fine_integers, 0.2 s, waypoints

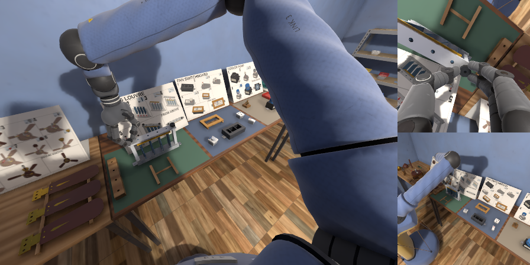R 629 188 173, -1 1 -100, -75 67 1, 16, tips 0 -19 176, 15 18 177, -15 19 178. Base. Camera 138 -20 588, 73 -17 -66, -23 -97 0
62868,18826,17289,12822,-28653,-163,1555,0,-1929,17559,1517,1806,17715,-1517,1946,17825,0,0,0

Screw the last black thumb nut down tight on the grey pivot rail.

62803,18791,17339,6422,-30727,-135,112,0,-1221,17291,1517,1407,17550,-1517,1244,17601,0,5,5
